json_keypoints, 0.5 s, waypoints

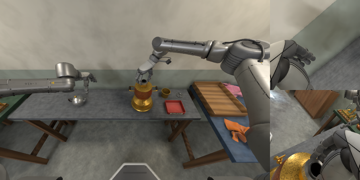R 635 -66 252, -1 0 -100, -42 91 0, 45, tips 14 21 134, 25 80 135, 7 84 136, -11 76 131. L 636 319 204, 0 0 -100, -99 10 0, 104, tips 9 10 133, 25 -112 134, 7 -113 136, -11 -113 131. Base. Head 0 46. Camera 136 0 683, 69 0 -72, 0 -100 0
{"right": {"points": [635.5, -65.1, 371.8, 648.1, -94.9, 251.8, 621.1, -36.2, 251.8], "thumb": [13.8, 21.1, 133.9], "index": [25.3, 80.2, 135.2], "middle": [6.6, 83.7, 135.6], "ring": [-11.1, 76.5, 131.3]}, "left": {"points": [636.3, 319.6, 323.5, 574.7, 325.4, 203.5, 697.8, 313.0, 203.5], "thumb": [8.8, 9.9, 133.1], "index": [24.6, -112.3, 134.4], "middle": [6.7, -112.9, 135.6], "ring": [-11.0, -113.3, 131.2]}, "base": [0.0, 0.0, 0.000], "head": [0.000, 0.800]}

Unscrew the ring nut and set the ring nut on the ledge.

{"right": {"points": [639.5, -61.9, 371.3, 651.3, -92.7, 251.2, 625.8, -31.3, 251.3], "thumb": [13.7, 20.0, 133.9], "index": [25.3, 81.2, 135.2], "middle": [6.6, 84.8, 135.5], "ring": [-11.1, 77.4, 131.3]}, "left": {"points": [636.3, 319.9, 323.3, 574.7, 325.7, 203.3, 697.8, 313.4, 203.3], "thumb": [8.8, 10.1, 133.3], "index": [24.5, -112.8, 135.6], "middle": [6.7, -113.0, 135.6], "ring": [-11.0, -112.6, 131.2]}, "base": [-0.1, -0.1, 0.000]}
